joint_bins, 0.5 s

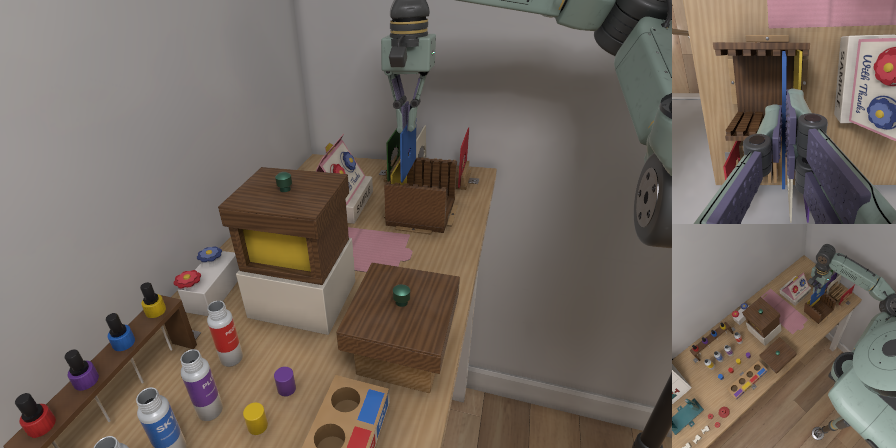R joints 87 110 -73 98 116 -102 107, 618 -251 199, 0 6 -100, 100 0 0, 2. Torso joints 619. Base. Camera 426 545 497, 35 -77 -53, -93 -36 -9

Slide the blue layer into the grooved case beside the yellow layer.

131 116 115 144 115 143 132 0 127 128 128 128
